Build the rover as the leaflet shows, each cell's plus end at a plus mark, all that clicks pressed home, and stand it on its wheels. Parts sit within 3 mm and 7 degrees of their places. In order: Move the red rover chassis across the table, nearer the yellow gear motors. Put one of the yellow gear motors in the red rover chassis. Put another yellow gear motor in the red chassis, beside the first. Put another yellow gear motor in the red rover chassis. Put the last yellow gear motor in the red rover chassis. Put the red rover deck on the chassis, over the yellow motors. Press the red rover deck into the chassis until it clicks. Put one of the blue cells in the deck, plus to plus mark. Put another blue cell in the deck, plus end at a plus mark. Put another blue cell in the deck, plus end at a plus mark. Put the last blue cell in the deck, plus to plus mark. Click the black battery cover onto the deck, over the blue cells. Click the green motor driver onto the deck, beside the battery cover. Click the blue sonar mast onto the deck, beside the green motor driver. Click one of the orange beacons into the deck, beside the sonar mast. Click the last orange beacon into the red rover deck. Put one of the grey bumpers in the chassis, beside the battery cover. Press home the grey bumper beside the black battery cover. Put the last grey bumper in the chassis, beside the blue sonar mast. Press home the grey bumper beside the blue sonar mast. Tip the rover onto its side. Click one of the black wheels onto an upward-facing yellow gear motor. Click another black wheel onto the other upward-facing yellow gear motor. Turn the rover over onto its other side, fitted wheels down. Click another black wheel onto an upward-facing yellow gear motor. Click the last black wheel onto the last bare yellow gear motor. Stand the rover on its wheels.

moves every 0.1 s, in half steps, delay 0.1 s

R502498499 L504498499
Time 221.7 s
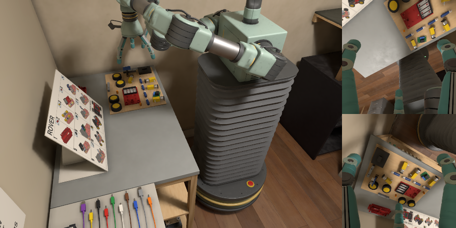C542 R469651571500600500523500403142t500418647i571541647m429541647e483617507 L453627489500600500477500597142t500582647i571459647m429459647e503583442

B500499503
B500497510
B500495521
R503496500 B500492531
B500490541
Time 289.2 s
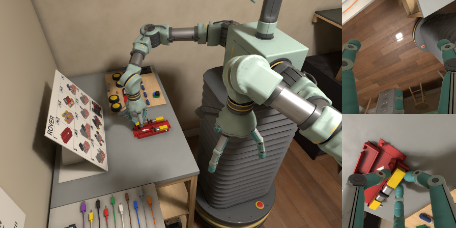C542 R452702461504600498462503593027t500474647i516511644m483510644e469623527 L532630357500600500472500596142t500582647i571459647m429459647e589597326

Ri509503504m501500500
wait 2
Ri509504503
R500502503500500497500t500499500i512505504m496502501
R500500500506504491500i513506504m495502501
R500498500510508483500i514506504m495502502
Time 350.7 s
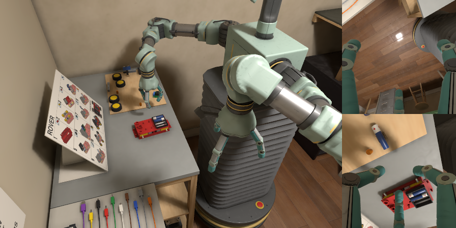C542 R463690490501600500585499447061t500461647i533519647m467519647e479624560 L531630358500600500472500596142t500582647i571459647m429459647e589597326

R442510632498394501500m499500500
R444510628500398503500
R452514612500410503500
R463518590501428502500
R479514557500454500500
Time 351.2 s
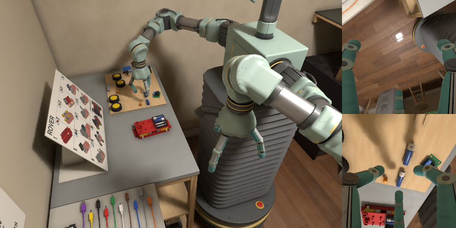C542 R452693515500600500599500512062t500461647i534519647m466519647e488621575 L531630358500600500472500596142t500582647i571459647m429459647e589597326

R489508530
hold
R500498503
hold
hold
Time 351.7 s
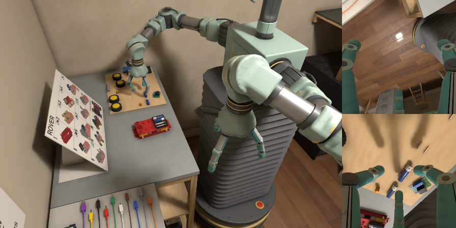C542 R450694520500600500596500526062t500461647i534519647m466519647e490621576 L531630358500600500472500596142t500582647i571459647m429459647e589597326

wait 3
R502496499
hold
hold
R503518500
R503538500501502502500
R503548500
R503544500
R503528500
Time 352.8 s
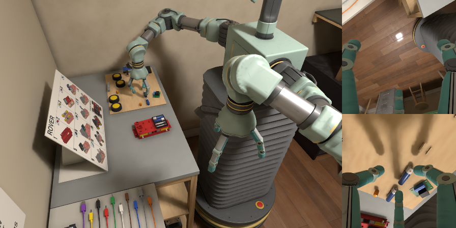C542 R450699520500600500597500526062t500461647i534519647m466519647e489624576 L531630358500600500472500596142t500582647i571459647m429459647e589597326

hold
hold
Rt500504500i496498500m504498500
Rt500505500i495497500
R501498502t500505500m504498500
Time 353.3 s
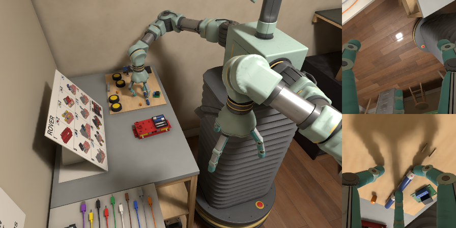C542 R450702520500600500597500525060t500462647i533519647m467519647e489625575 L531630358500600500472500596142t500582647i571459647m429459647e589597326

Rt500501499i497499499
Rt500502499i494497498m506497498
hold
hold
Rm505498499
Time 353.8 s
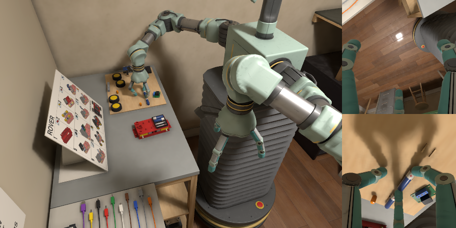C542 R450702520500600500597500525053t500467646i531517646m469517646e489625576 L531630358500600500472500596142t500582647i571459647m429459647e589597326

hold
hold
hold
hold
hold
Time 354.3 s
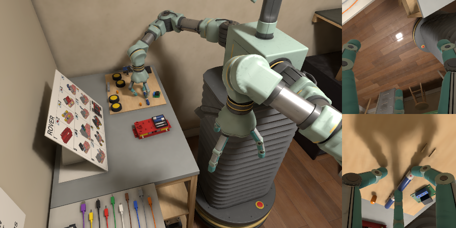C542 R450702520500600500597500525052t500467646i531517646m469516646e489625576 L531630358500600500472500596142t500582647i571459647m429459647e589597326

hold
hold
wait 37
R500482500
R502464499
R506440491498494501500
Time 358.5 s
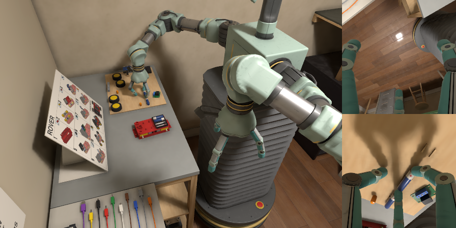C542 R450702520500600501597500525052t500467646i531516646m469516646e489625575 L531630358500600500472500596142t500582647i571459647m429459647e589597326

R514430475500484500500
R528438443500460500500e478464472 Le496498501
R541456409500436500500e462468446
R554472386500416500500
R560482374500408500500
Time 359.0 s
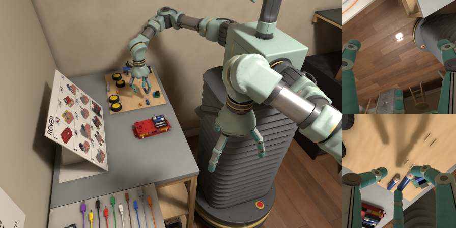C542 R454691510499600500589500546052t500467646i531516646m469516646e485618570 L531630358500600500472500596142t500582647i571459647m429459647e589597326

R562484370500406500500
R562484370500404500500
R561484371500404500500
R561484371500404500500
R562484370499406498500
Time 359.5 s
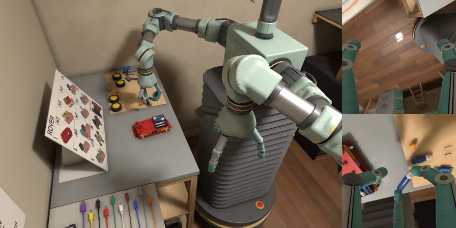C542 R465688484499600500542500591052t500467646i531516646m469516646e475614550 L531630357500600500472500596142t500582647i571459647m429459647e589597326

R562486370499406498500
R561488371499404498500
R558496378500406500500
R545518404500428500500
R531538436500454500500
